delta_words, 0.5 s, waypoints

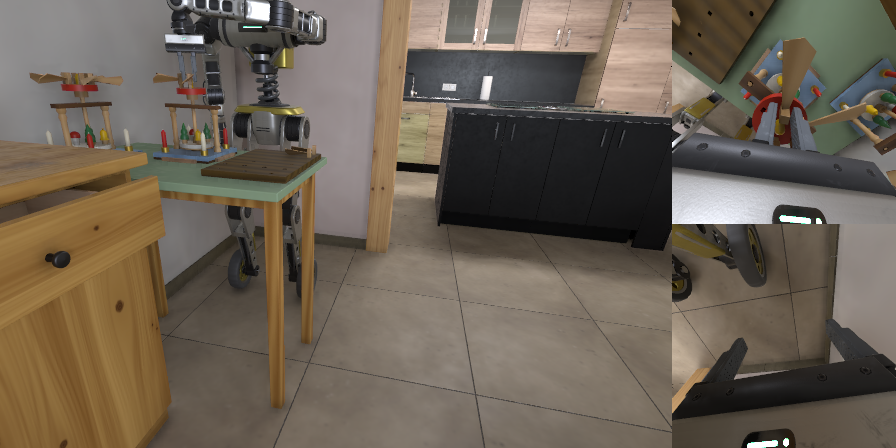R -546 562 1855, 6 100 6, -99 5 16, 110. L -461 -1 1235, 4 100 -4, -96 2 -29, 20. Base. Camera 1032, 1 36 93, 100 -4 0

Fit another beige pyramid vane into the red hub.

R right 0 L right 43 up 41 near 2 ccw 7 tipleft 1 B500501500
